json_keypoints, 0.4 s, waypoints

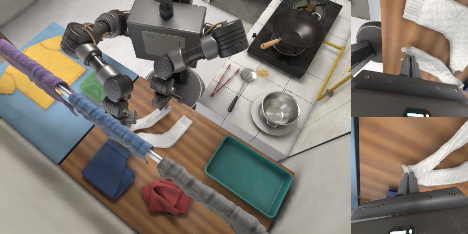R 564 -71 839, 0 0 -100, -20 98 0, 4. L 436 75 840, 0 0 -100, 91 -42 0, 4. Base. Camera 841 224 1751, -37 -9 -93, -22 98 -1
{"right": {"points": [564.2, -71.8, 958.9, 566.4, -83.1, 838.8, 561.5, -59.7, 838.9]}, "left": {"points": [436.6, 75.3, 960.0, 447.1, 70.2, 840.0, 425.6, 80.2, 840.0]}, "base": [0.0, 0.0, 0.000]}

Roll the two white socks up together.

{"right": {"points": [580.4, -22.0, 960.3, 582.5, -35.5, 840.3, 578.3, -9.5, 840.2]}, "left": {"points": [460.0, 125.1, 961.2, 471.3, 119.7, 841.2, 448.1, 131.9, 841.3]}, "base": [-0.2, 0.0, 0.000]}
